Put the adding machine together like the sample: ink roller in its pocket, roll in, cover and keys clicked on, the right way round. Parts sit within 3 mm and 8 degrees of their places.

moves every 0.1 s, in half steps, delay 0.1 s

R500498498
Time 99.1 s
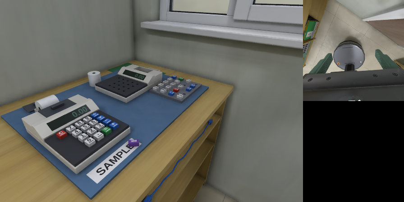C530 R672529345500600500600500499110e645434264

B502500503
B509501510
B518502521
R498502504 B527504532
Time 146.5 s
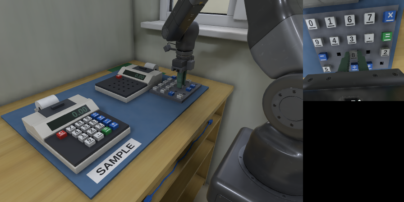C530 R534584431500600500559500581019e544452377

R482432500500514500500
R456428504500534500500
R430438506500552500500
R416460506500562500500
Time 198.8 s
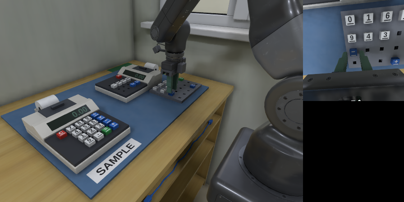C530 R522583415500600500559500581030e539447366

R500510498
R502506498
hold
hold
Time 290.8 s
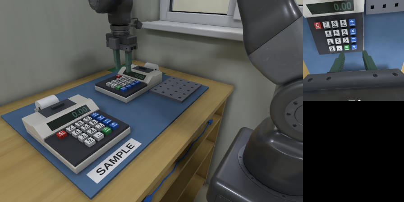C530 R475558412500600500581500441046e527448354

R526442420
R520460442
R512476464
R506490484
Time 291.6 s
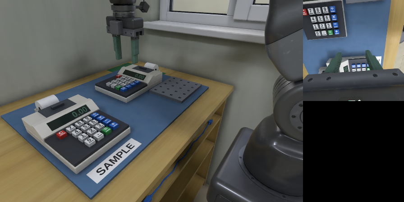C530 R480544393500600500581500441060e540438340

hold
hold
hold
hold
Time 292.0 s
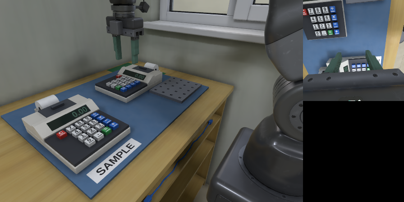C530 R480544393500600500581500441060e540438340

hold
hold
hold
hold
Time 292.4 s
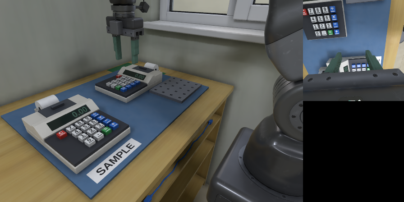C530 R480544393500600500581500441060e540438340

done
